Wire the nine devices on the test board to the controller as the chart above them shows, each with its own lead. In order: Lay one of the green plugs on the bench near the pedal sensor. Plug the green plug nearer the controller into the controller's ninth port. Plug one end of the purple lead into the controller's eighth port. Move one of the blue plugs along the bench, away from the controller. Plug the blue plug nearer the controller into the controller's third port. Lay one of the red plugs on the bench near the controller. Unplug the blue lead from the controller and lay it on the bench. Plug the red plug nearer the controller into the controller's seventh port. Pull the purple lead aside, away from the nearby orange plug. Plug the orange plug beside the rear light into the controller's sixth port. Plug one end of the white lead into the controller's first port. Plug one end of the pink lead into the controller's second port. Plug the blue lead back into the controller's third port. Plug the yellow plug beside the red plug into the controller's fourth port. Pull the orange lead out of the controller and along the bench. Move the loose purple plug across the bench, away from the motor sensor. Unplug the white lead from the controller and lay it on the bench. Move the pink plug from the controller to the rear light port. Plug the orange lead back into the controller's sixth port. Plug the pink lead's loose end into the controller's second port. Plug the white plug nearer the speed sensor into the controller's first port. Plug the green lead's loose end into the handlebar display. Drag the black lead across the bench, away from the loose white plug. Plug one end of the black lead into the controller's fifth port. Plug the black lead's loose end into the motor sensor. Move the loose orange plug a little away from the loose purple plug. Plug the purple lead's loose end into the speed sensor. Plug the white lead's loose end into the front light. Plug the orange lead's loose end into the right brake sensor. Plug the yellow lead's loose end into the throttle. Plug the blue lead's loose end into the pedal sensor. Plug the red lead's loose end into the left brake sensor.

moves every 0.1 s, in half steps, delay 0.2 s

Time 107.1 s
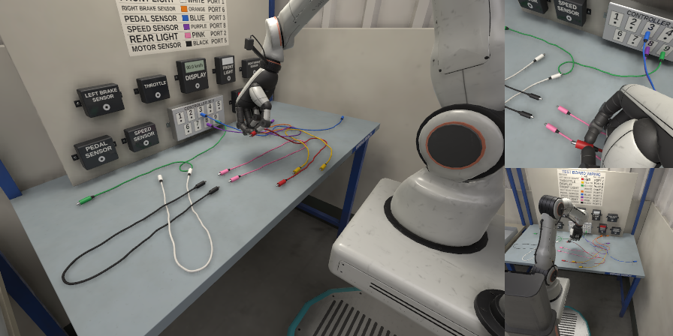C531 R501577428515581443440553560000t524552655i527578657m509564589r486561579l469559572e568463372

R469494532523540472500
R469494532527540477500
R467496531531538481500
R467498531535538483500
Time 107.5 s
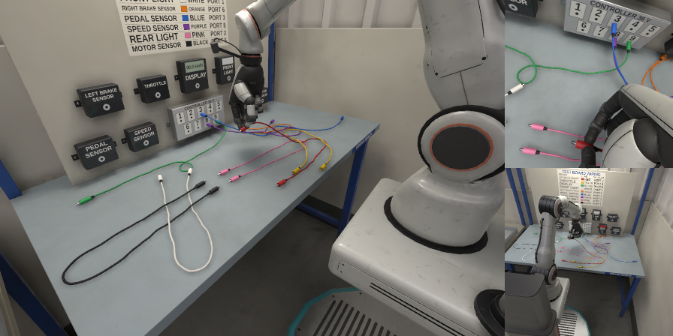C531 R494576436516585450474553581000t524552655i527578657m509564589r486561579l469559572e561465372

R467498531538540489500
R467500531540538493500
R469502529542536497500
R469504529544534501500
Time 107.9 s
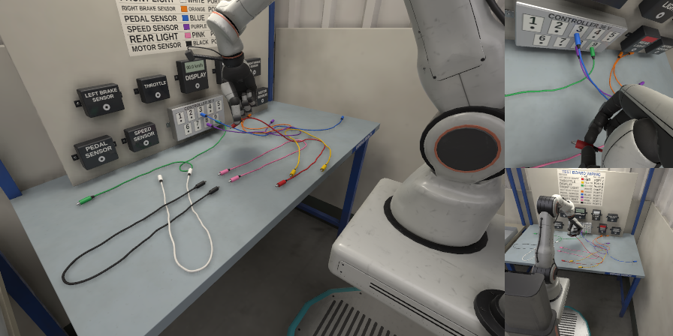C531 R487576443513593465502535594000t524552655i527578657m509564589r486561579l469559572e556467371

R467506531546532505500
R467508531547528507500
R469510529546526512500
R467514531550524517500
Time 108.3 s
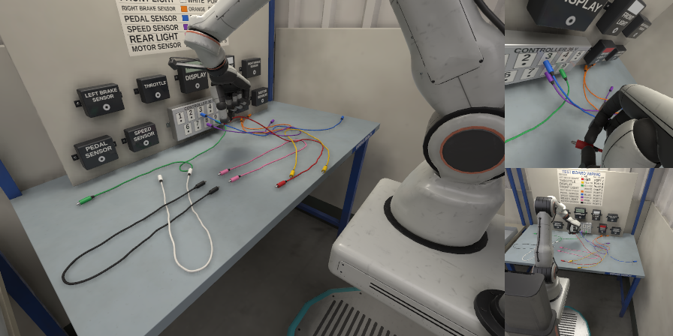C531 R479577452507600495529503596000t524552655i527578657m509564589r486561579l469559572e549470370

R465518531550520520500
R462526534548516523500
R459536542547512527500t505520489i503481488
R456550542538508526500
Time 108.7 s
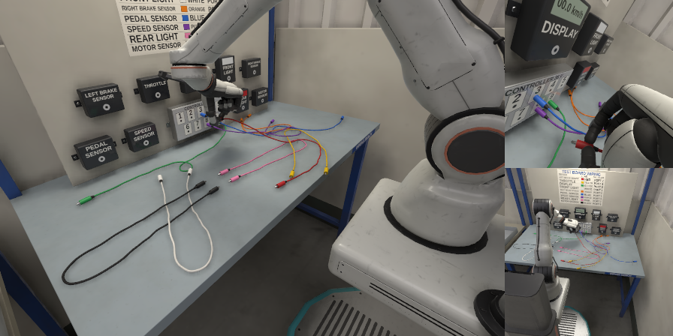C531 R471579462497595530547475584000t524552655i527578657m509564589r486561579l469559572e540475369

R456562542524506518500
R463558537511502508500
R475546527505500504500
R486526515t503520490i504480488
